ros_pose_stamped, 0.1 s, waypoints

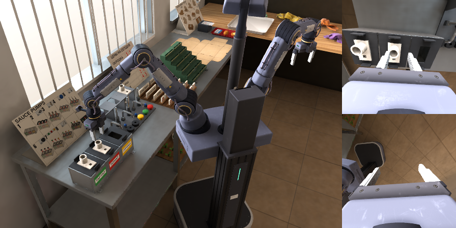R 181 -566 377, 0 0 -100, 0 -100 0, 110. L 100 661 196, 1 0 -100, 70 -71 0, 50. Base. Camera -1102 655 1232, 75 -24 -62, -30 -95 0
right_pose: {position: {x: 0.1814, y: -0.5660, z: 0.3773}, orientation: {x: 1.000, y: 0.000, z: -0.001, w: 0.000}}
right_gripper: {position: 0.1100}
left_pose: {position: {x: 0.0996, y: 0.6606, z: 0.1958}, orientation: {x: 0.925, y: 0.379, z: 0.003, w: 0.000}}
left_gripper: {position: 0.0503}
base: {forward: 0.0000, left: 0.0000, turn_left: 0.000}

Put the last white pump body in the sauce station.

right_pose: {position: {x: 0.1812, y: -0.5663, z: 0.3771}, orientation: {x: 1.000, y: 0.000, z: 0.000, w: -0.001}}
left_pose: {position: {x: 0.1859, y: 0.6238, z: 0.2192}, orientation: {x: 0.925, y: 0.379, z: 0.001, w: 0.004}}
base: {forward: -0.0001, left: 0.0002, turn_left: 0.000}
